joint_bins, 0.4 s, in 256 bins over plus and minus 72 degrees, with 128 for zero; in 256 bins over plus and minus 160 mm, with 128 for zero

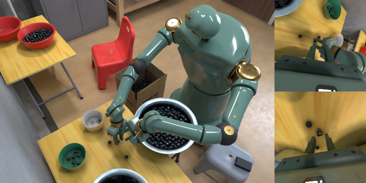R joints 98 -1 -71 37 -133 79 85, 769 -8 532, 15 27 -95, -94 -25 -22, 32. L joints 109 27 -81 81 -121 66 -137, 763 55 678, 39 -44 -81, 2 -87 49, 26. Torso joints 15. Camera 1017 454 1580, -40 -50 -77, -79 61 2

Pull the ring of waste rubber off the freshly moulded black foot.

127 125 129 123 129 126 126 74 128 128 128 128 128 128 128 61 128
